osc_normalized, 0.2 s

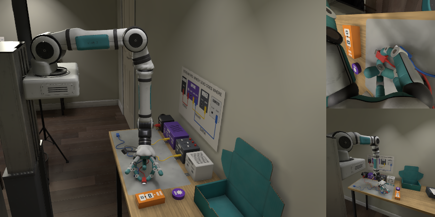R 417 -227 15, -16 -62 -76, 72 46 -52, 91, tips 0 -124 124, 15 -8 147, -12 -17 93, -11 11 146, -112 -36 130. Base. Camera 178 -1149 745, 30 88 -37, 95 -30 5

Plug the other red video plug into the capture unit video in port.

[0.000, 0.000, 0.000, 0.000, 0.000, 0.000, 0.03, 0.000, 0.000, 0.000, 0.008, 0.008, 0.002, 0.000, 0.000, 0.000, 0.000, 0.000, 0.000, 0.000, 0.000, 0.000, 0.000, 0.000, 0.000]
